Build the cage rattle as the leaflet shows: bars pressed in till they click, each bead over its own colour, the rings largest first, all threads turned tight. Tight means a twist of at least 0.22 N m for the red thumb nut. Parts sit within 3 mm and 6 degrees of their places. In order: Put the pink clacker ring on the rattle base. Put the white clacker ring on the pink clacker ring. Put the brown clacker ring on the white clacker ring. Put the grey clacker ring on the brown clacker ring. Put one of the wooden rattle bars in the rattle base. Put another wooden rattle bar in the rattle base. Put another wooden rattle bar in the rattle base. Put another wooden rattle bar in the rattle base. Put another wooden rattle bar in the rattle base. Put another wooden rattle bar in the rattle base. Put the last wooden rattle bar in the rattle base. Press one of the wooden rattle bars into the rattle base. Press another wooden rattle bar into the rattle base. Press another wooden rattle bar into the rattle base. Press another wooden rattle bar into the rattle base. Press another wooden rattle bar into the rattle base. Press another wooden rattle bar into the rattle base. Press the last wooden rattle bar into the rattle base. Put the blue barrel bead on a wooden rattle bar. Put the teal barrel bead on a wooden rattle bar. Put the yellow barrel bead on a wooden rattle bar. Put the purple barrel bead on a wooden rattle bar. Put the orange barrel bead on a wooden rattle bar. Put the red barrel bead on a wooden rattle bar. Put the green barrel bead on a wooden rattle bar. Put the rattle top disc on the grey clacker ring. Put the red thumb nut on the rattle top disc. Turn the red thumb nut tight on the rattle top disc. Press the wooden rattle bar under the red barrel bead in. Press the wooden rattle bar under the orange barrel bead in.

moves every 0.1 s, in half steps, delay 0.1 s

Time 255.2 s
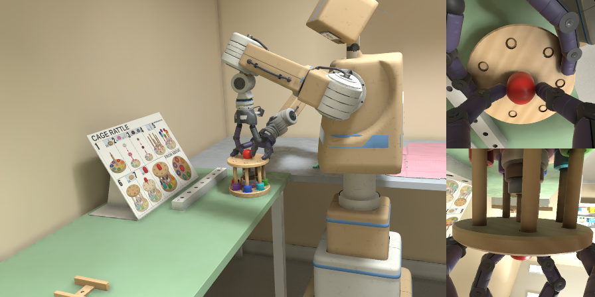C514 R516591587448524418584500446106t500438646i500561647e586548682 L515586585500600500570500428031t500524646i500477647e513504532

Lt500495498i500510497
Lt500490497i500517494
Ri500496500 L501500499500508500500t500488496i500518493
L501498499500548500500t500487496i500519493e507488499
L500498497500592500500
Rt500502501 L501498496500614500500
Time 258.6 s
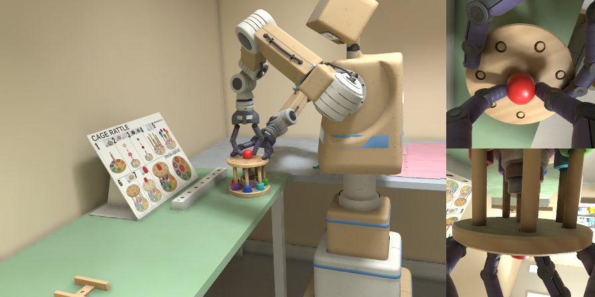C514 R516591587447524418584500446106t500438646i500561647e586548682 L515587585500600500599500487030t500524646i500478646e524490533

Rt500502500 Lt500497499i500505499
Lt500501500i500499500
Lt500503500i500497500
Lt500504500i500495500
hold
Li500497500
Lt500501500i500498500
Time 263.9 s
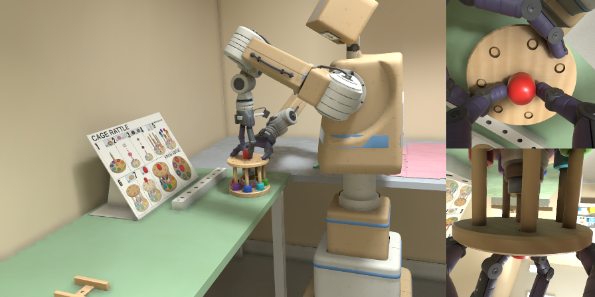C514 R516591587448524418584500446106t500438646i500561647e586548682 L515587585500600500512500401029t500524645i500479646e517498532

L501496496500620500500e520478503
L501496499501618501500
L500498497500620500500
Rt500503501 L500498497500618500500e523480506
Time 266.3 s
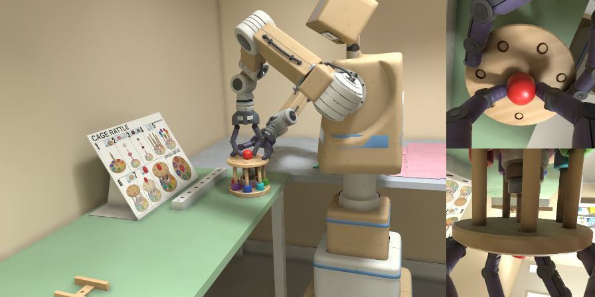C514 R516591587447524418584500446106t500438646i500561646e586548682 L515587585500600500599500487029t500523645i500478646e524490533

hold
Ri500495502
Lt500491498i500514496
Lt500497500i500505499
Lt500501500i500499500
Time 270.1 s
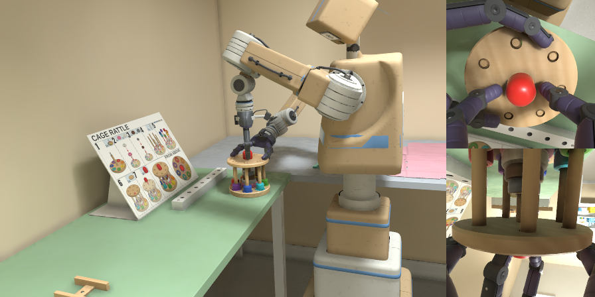C514 R516591587448524418584500446106t500438646i500561647e586548682 L515588585500600500499500400041t500529646i500471646e514502532

hold
hold
R503516500
R503520500 Lt500495500i500505500
R503522500
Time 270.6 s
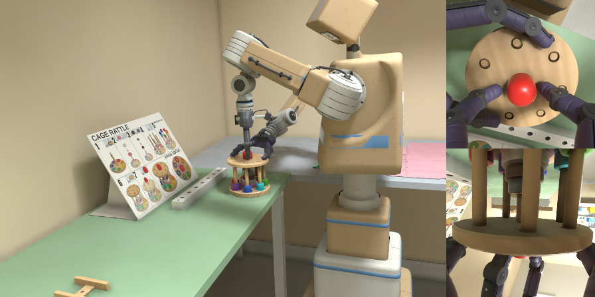C514 R516591587448524418584500446106t500439646i500561647e586548682 L515588585500600500499500400039t500528646i500472646e514502532

R504524499 L500498497t500496500
R504526499 Lt500495500i500505500
Lt500501500
Lt500501500i500501500
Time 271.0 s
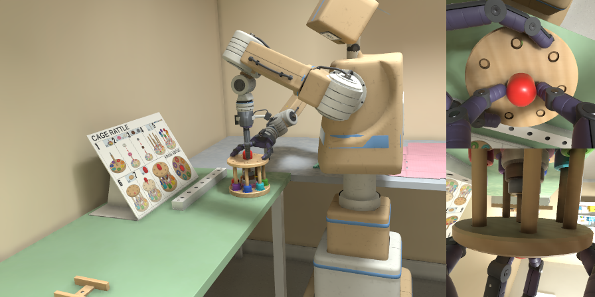C514 R516591587447523418584500446106t500439646i500561647e586548682 L515588585500600500499500400032t500526646i500477647e514502532

Lt500489496i500515495
Lt500477492i500530487
Lt500470486i500539478
L500498497500506500500t500472487
L500498497500540500500t500472487i500539478
Rt500502501 L501498499500578500500
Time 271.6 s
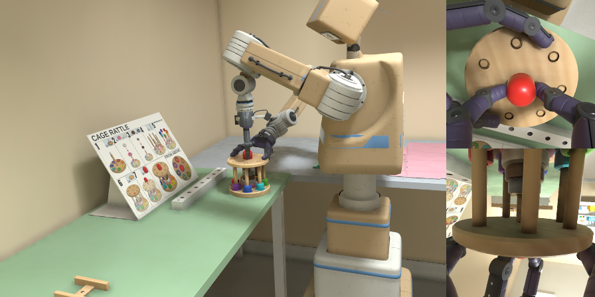C514 R516591587447523418584500446106t500439646i500561647e586548682 L515588585500600500494500400027t500522645i500479646e514502532

L501498499500598500500
L501498499501602499500e517476503
L501498499501600499500
L501498499500602500500
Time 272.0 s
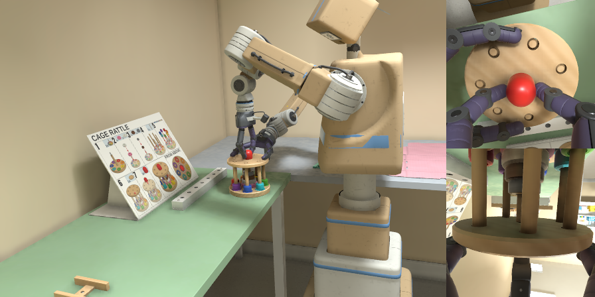C514 R516591587447523418584500446106t500439646i500561647e586548682 L515588585501600500432500427027t500522645i500479646e517498533

L501498499500600500500
L501498499500600500500
Rt500502500 L500498497500600500500
Ri500495501 L501498499500600500500
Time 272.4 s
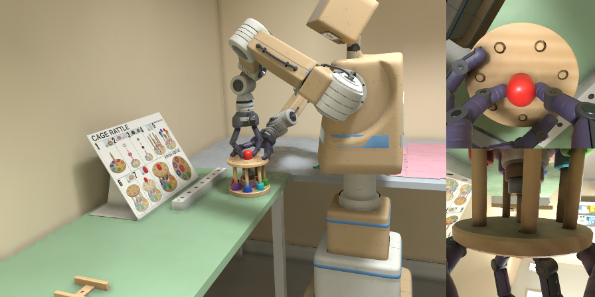C514 R516591587447523418584500446106t500439646i500561647e586548682 L515588585500600499400500490027t500522645i500479646e520494533

L501498499500602500500
L500498497501602499500
L500498497501600499500e501498499
L501498499500602500500
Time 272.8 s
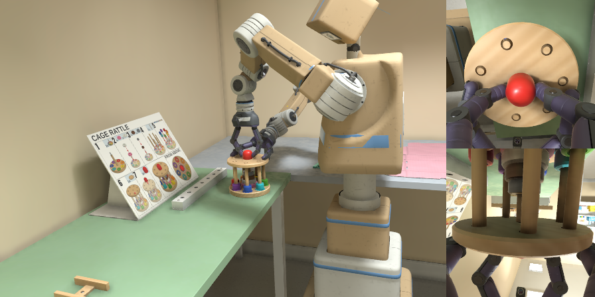C514 R516591587447523418584500446106t500438646i500561647e586548682 L515588585500600499419501559027t500522645i500479646e523492534

L501498499500600500500e499502501
L501498499500594500500e492506497
L500498497501562499500
hold
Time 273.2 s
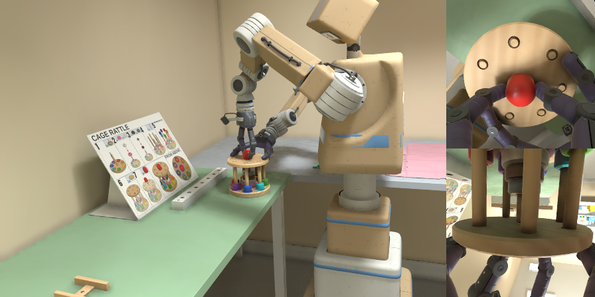C514 R516591587447523418584500446106t500439646i500561647e586548682 L515588585500600499475501597027t500522645i500479646e522493534

hold
L501498499500500500500
L501498499500502500500
L501498499500514500500
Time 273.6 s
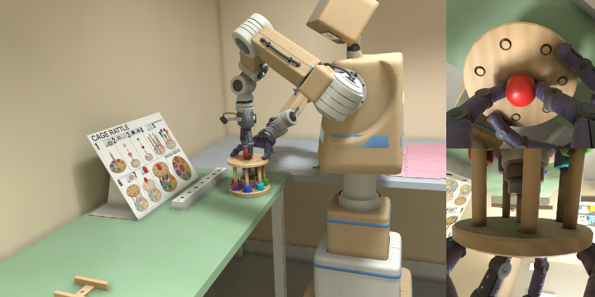C514 R516591587447523418584500446106t500438646i500561647e586548682 L515588585500600499479501598027t500522645i500479646e522493534

L501498499501526501500
L501498499501532501500
L500498497500534500500e499502501
Rt500502501 L501498499500532500500
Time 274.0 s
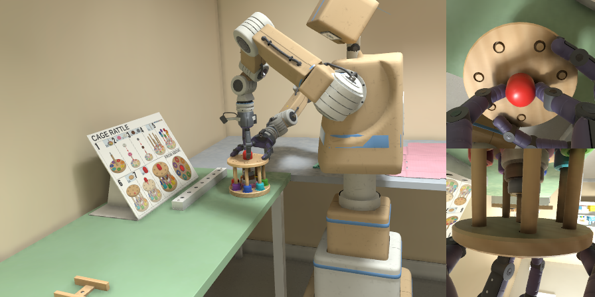C514 R516591587447523418584500446106t500438646i500561647e586548682 L515588585499600500500500600027t500522645i500479646e523492534

L501498499500532500500e497506500
R503524500507498496500 L501498499500532500500
L500498497500530500500
L500498497500520500500
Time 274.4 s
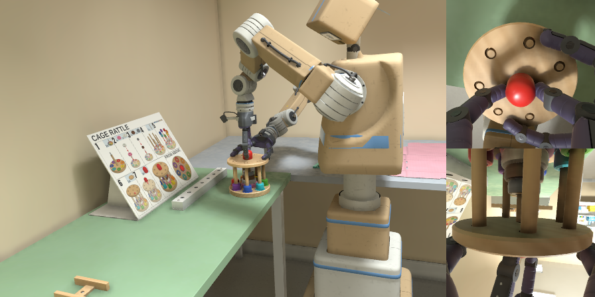C514 R516591587448523418584500446106t500439646i500561647e586548682 L515588585499600500522501598027t500522645i500479646e523492534

hold
hold
L501498499500512500500
L501498499500520500500
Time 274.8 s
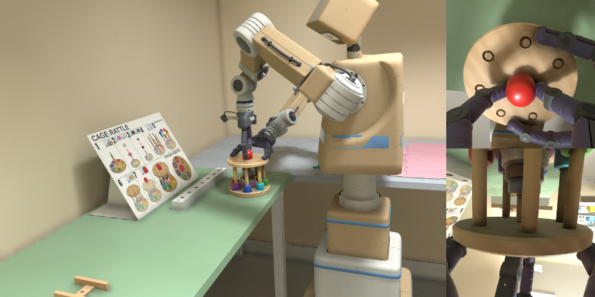C514 R516591587448523418584500446106t500439646i500561647e586548682 L515588585499600500527501596027t500522645i500479646e523492534

L501498499500524500500e493506498
Rt500501500 L500498497501524499500
hold
L503498497500508500500
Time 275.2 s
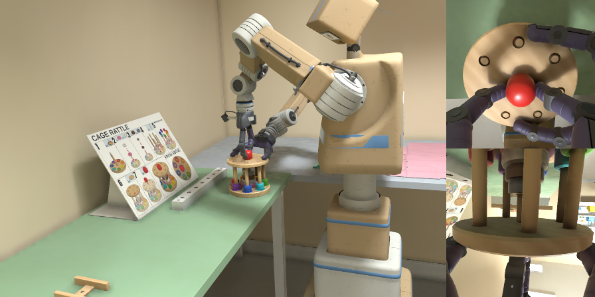C514 R516591587448523418584500446106t500439646i500561647e586548682 L515588585500600500540500592027t500522645i500479646e522493533

hold
hold
R504526499506500497500 L501498499500498500500
L501496499500496500500t500479491i500531486
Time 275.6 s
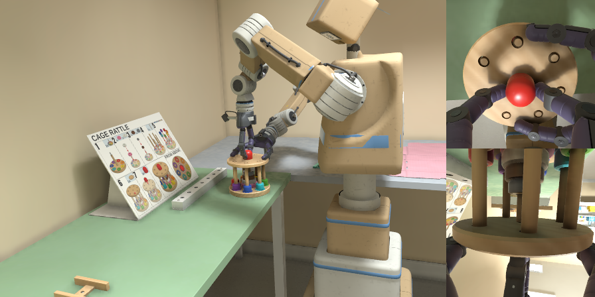C514 R516591587447523418584500446106t500439646i500561647e586548682 L515588585500600500540500592027t500522645i500479646e522493533

Lt500493498i500511497
Lt500501500i500499500
Lt500503500i500498500
Lt500505500i500496500
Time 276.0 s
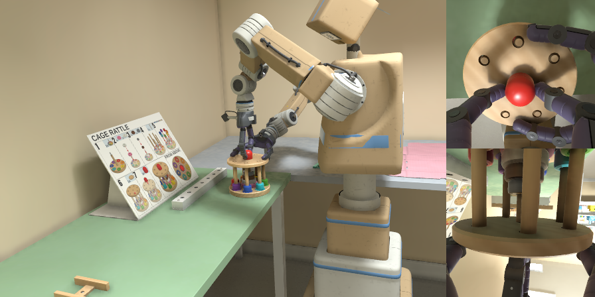C514 R516591587447523418584500446106t500438646i500561647e586549682 L515588585500600500539501592032t500524645i500476646e522493533

Lt500512500i500490500
Lt500509501i500489500
Li500493500
Li500498500
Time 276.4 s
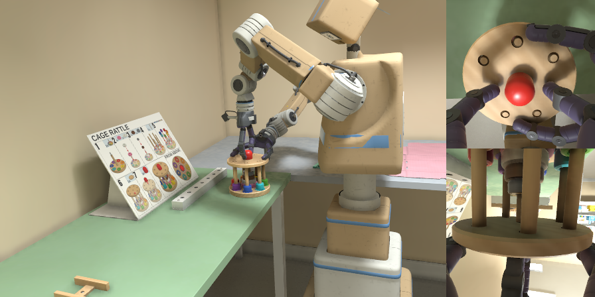C514 R516591587448523418584500446106t500438646i500561647e586549682 L515588585500600500539500592052t500535646i500466646e522493533

hold
R503522500
R504514499
R503502497 L500492497
R503486497 L501464496
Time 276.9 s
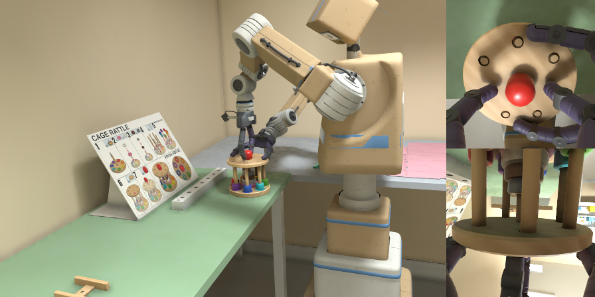C514 R516591587448524418584500446106t500438646i500561647e586548682 L515588585500600500539500592052t500535646i500466646e522492533

R504470501 L501432496
R515450516i500499500 L503410497
R526442536t500499500i500503500 L503406497
R540442556i500504499e566454536 L503408497
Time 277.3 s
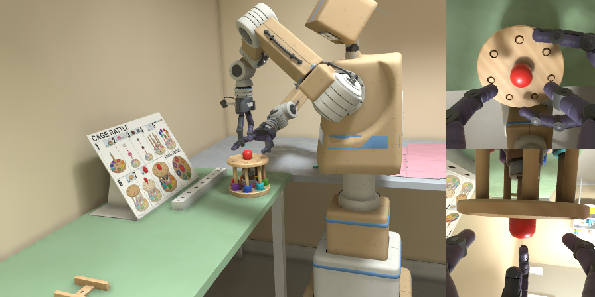C514 R519583591448526419584500446102t500439646i500558647e591542686 L515572585500600500539500592052t500535646i500466646e527484529

R547446569e584456538 L503418497500500500500
R546452570e584460529 L503452497
R542458563e578472519
R526474536 L499498496
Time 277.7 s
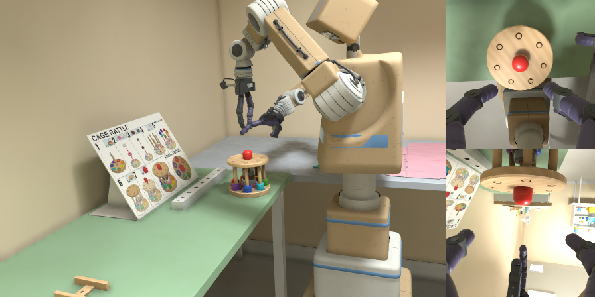C514 R528573606447526419584500446106t500438646i500561647e609533693 L515560585499600500539500592052t500535646i500466646e532479528

R510490510
hold
hold
hold
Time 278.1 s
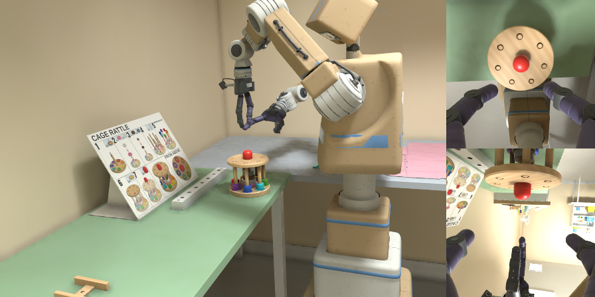C514 R529572608448526419584500446106t500438646i500561646e611533693 L515561585500600500539500592052t500535646i500466646e532479528

hold
hold
R500498497
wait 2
L495504472t500506500i500494500
L487508440t500518500i500482500
L476510409t500524500i500474500
